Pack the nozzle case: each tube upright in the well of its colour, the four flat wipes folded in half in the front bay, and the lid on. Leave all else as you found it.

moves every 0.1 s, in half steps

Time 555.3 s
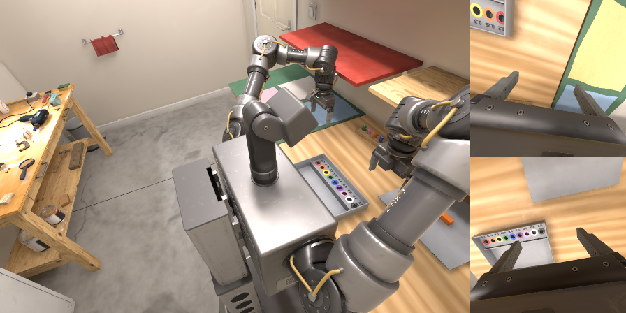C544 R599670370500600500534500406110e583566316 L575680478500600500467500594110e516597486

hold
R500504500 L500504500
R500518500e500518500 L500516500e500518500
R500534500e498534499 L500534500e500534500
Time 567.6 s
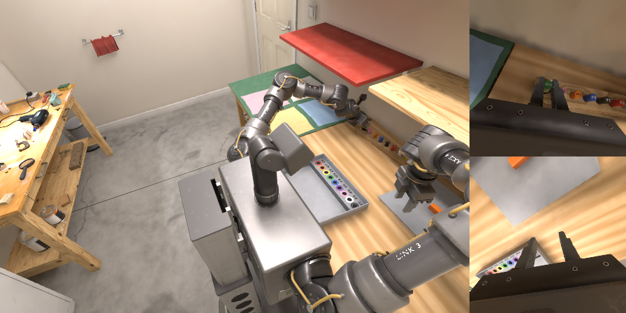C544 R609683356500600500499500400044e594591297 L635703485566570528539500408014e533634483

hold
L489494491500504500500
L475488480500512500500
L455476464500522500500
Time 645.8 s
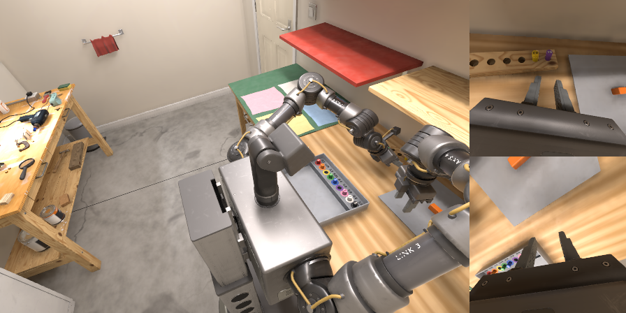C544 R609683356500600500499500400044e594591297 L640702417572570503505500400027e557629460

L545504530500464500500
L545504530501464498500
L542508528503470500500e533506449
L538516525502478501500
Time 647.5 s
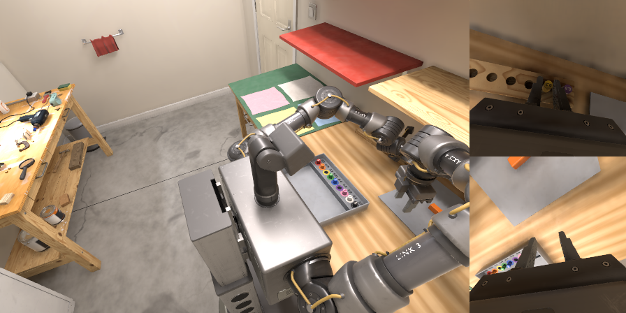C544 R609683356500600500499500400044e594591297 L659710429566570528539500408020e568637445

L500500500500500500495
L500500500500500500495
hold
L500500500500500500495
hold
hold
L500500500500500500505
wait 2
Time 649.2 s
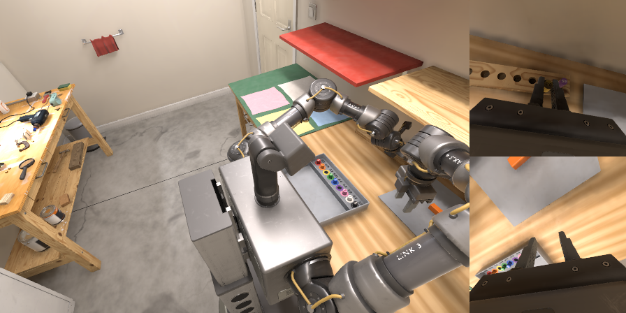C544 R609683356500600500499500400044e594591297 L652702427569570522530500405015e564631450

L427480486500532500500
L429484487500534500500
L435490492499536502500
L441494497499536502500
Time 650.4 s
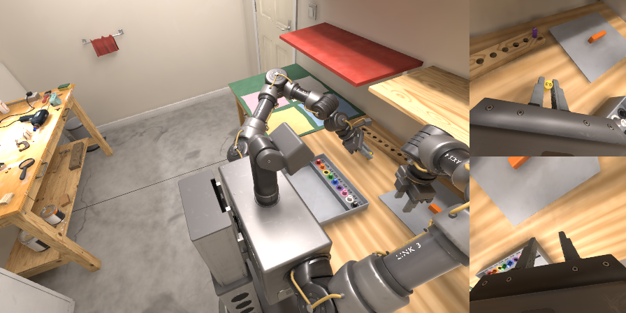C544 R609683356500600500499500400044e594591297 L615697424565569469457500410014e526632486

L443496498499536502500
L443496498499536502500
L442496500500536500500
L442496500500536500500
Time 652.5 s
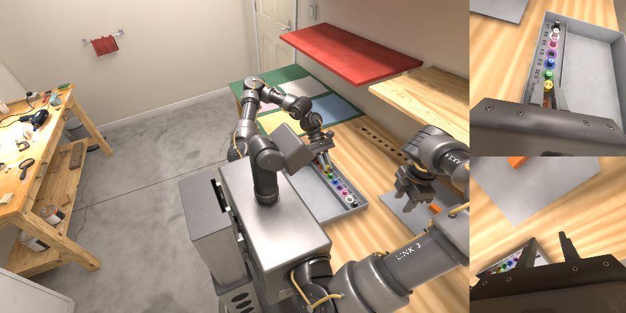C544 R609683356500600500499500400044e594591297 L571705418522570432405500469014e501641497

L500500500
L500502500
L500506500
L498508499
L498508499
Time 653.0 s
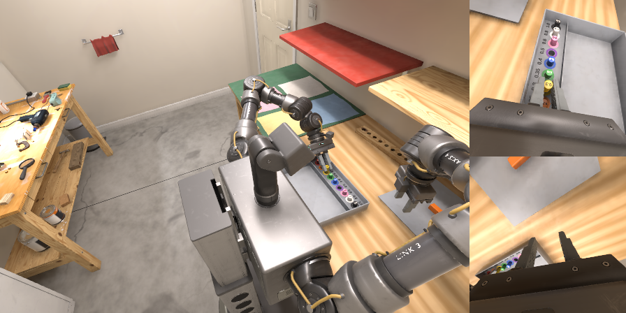C544 R609683356500600500499500400044e594591297 L570706418522570432405500469014e501641497

L500508500
L500510500
L500510500
L500508500
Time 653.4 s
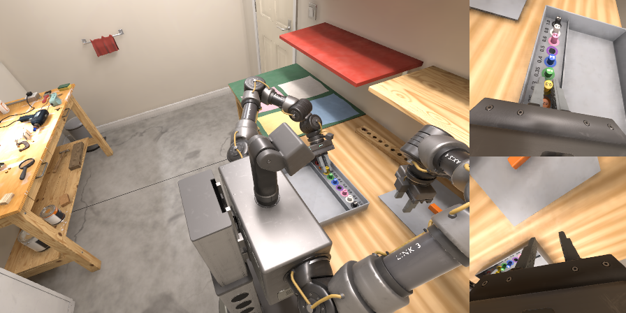C544 R609683356500600500499500400044e594591297 L570708418522570432405500469014e501642497

L500508500
L500506500
L500504500
hold
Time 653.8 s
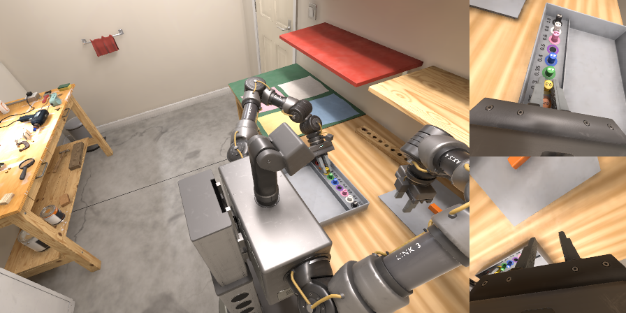C544 R609683356500600500499500400044e594591297 L570710418522570432405500469014e502643497

hold
hold
L500500500500500500513
hold
hold
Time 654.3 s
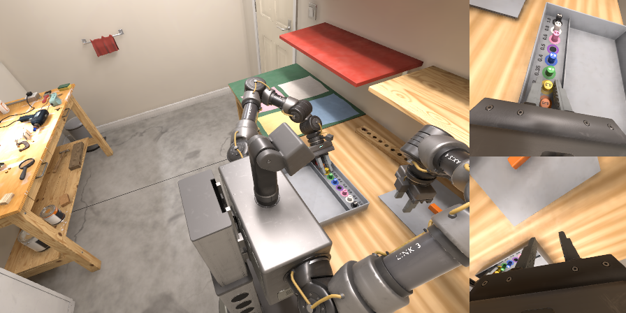C544 R609683356500600500499500400044e594591297 L571710419522570432405500469027e502643497

hold
L500494500
L499484502
L502468507
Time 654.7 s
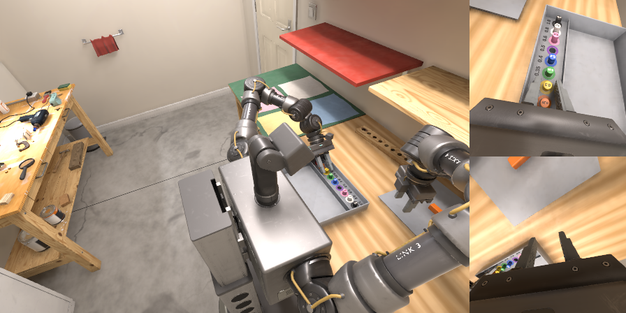C544 R609683356500600500499500400044e594591297 L570708419522570432405500469027e501642497

L510452513500496500500
L533452523500488500500
L562466531500478500500e508480496
L577482528500470500500
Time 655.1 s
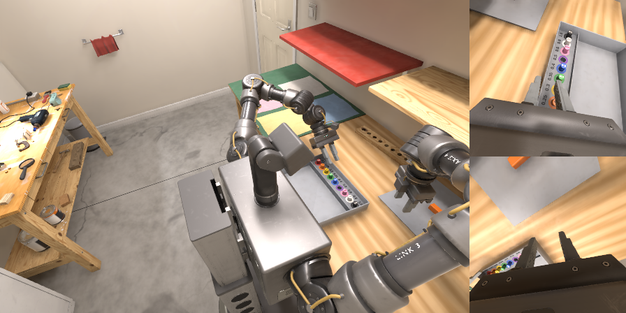C544 R609683356500600500499500400044e594591297 L580699424530570435409500458027e501639497

L577492513500466500500
L568500501500466500500
L566502494500464500500
L563504491500464500500
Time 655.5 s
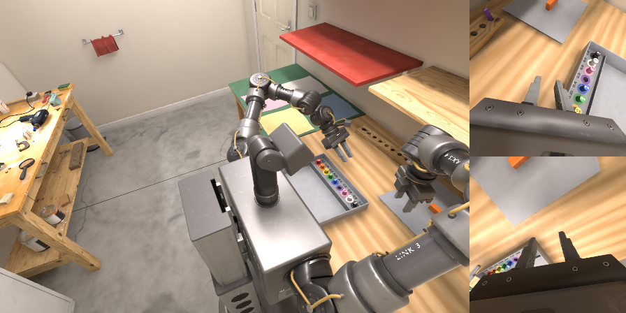C544 R609683356500600500499500400044e594591297 L594699424545570444423499436027e508638495

L563504491500462497500
L562504493500464497500e549490480
L560502492500464500500
L562502493500464500500
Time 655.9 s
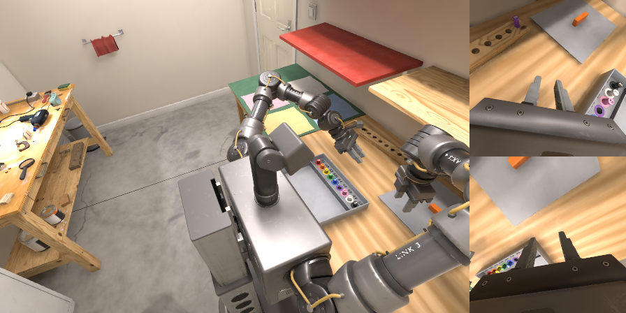C544 R609683356500600500499500400044e594591297 L608700423558570458442499418027e519635491

L560504492500464500500
L562504493500464500500
L561504495501464498500
L559504493501464498500
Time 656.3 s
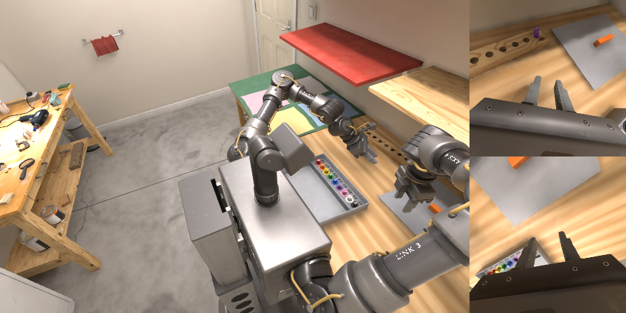C544 R609683356500600500499500400044e594591297 L621701422567569475466500406027e532633484

L557504492500464500500e569480445
L559502493500464500500e569476440
L561502495500464500500
L558504495500462500500
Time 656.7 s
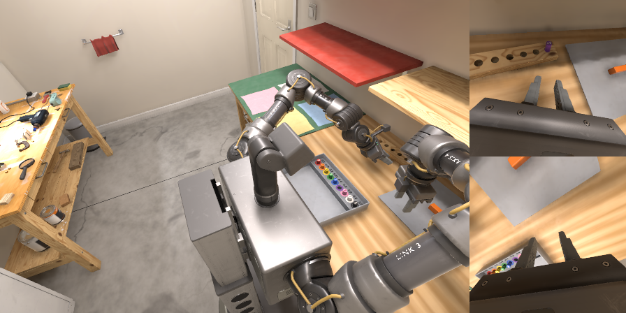C544 R609683356500600500499500400044e594591297 L634702420571570494492499400027e546630472

L556504494500464500500
L556504494501464498500
L556504494503464500500
L556504494502464501500
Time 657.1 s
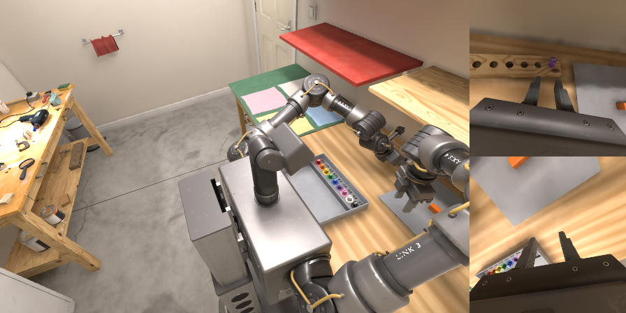C544 R609683356500600500499500400044e594591297 L646702419571569513518500402027e559629456

L556504494500464500500
L552508498500468500500
L546516503500478500500
L541524510500488500500
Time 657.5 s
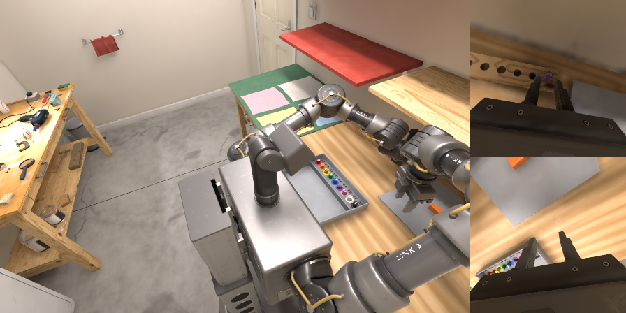C544 R609683356500600500499500400044e594591297 L656704418567570526537500407027e569632440

L536528513
L527524511501498498500
L517516508
L509508502500500500500
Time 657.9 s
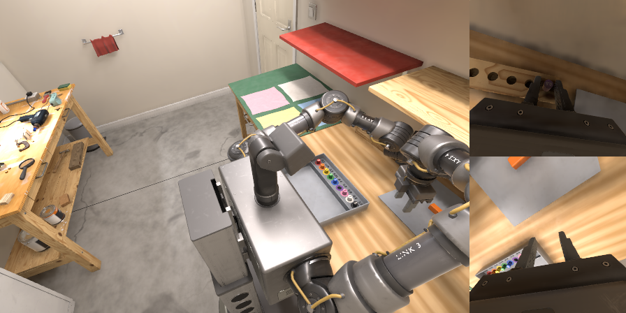C544 R609683356500600500499500400044e594591297 L662710421566569528539500408027e572638437

hold
hold
L499500502
hold
hold
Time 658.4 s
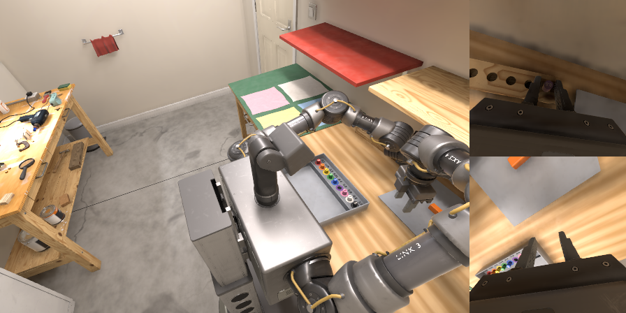C544 R609683356500600500499500400044e594591297 L662710421566570528539500408027e572638437

L500500500500500500495
hold
L500500500500500500495
L500500500500500500495
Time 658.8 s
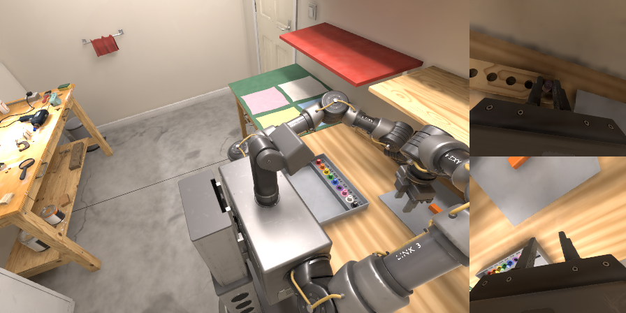C544 R609683356500600500499500400044e594591297 L662710421566570528539500408020e572638437

L500498500500500500495
L500498500500500500495
hold
L500500500500500500495
hold
L498500499500500500505
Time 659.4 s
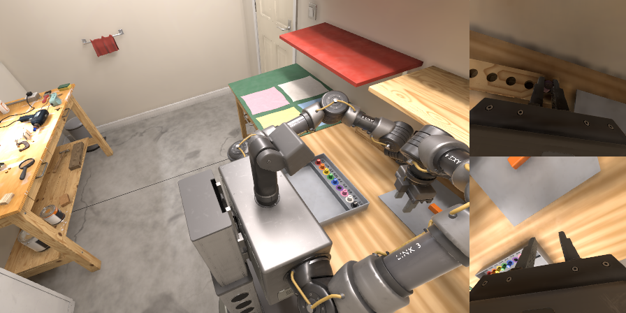C544 R609683356500600500499500400044e594591297 L662710421566570528539500408015e572638437

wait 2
L500500500500500500505
hold
L500500500
L500498500
L500492500e498488496
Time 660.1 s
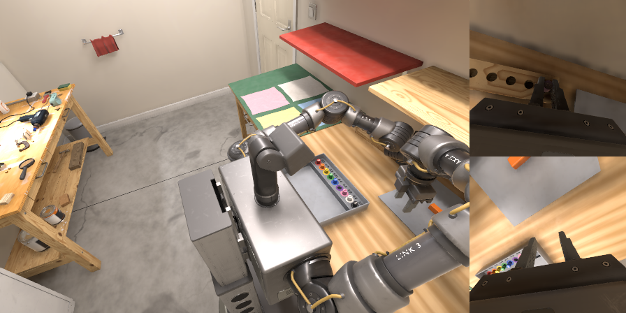C544 R609683356500600500499500400044e594591297 L662710421566570528539500408014e572638437

L500482500
L500472500
L497470500
L490476497500504500500
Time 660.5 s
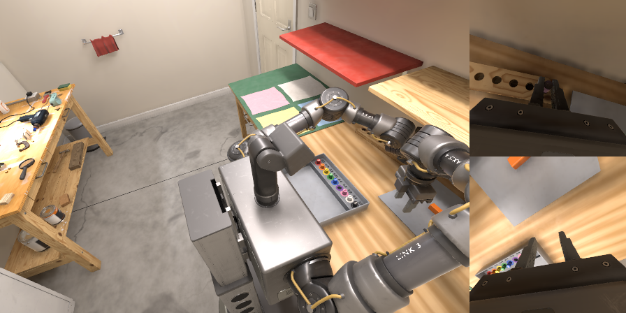C544 R609683356500600500499500400044e594591297 L662705421566570528539500408014e571634437

L476486491500510500500
L457486484500518500500
L438480479500526500500
L432480476500532500500
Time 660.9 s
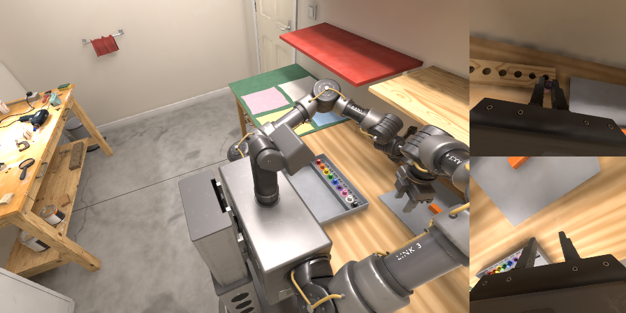C544 R609683356500600500499500400044e594591297 L652701417570569518524500403014e566629445

L432484476500534500500
L439490480499536502500
L447494483499536502500e453492562
L447496486500536500500e453496559
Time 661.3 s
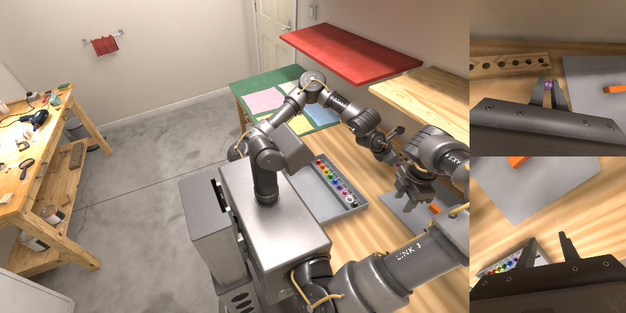C544 R609683356500600500499500400044e594591297 L639699413572570499499500400014e556626458

L447496486500538500500e454504558
L448494485500536500500e454508555
L448494485499536502500e455508551
L447496486500536500500e454510548
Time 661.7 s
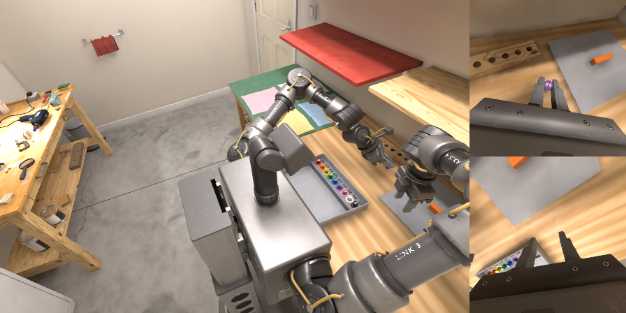C544 R609683356500600500499500400044e594591297 L628697410569570481473500404014e547627470

L446496485498536499500e454512545
L446496485499536502500
L446494485499536502500
L447494486500536500500
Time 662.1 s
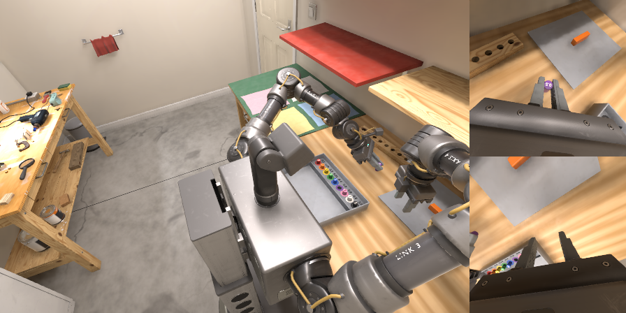C544 R609683356500600500499500400044e594591297 L616697407562570463449500414014e538629478

L444496486500536500500
L444496486500536500500
L444496486500536500500
L444496486499536502500
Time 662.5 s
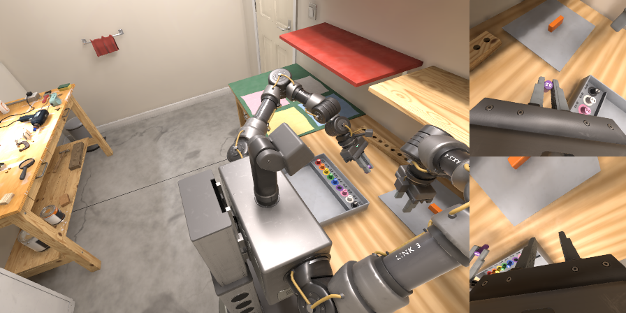C544 R609683356500600500499500400044e594591297 L605696404550569448428500431014e530632484

L443496488499536502500e470498515
L443496488500536500500e474500513
L442496487500536500500e477502513
L435500482500534500500e480502509
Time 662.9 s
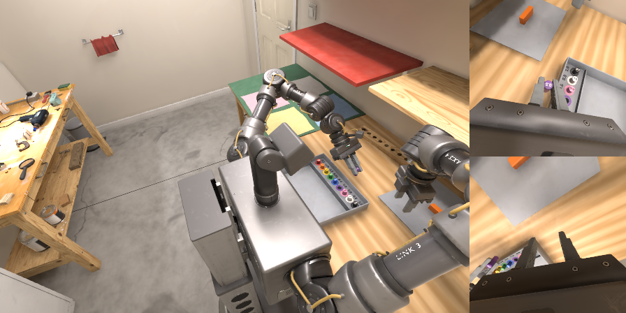C544 R609683356500600500499500400044e594591297 L594695402537569438414500449014e524632488

L429504477500532500500
L432514474500526500500
L442524474500520503500
L464534481500512503500
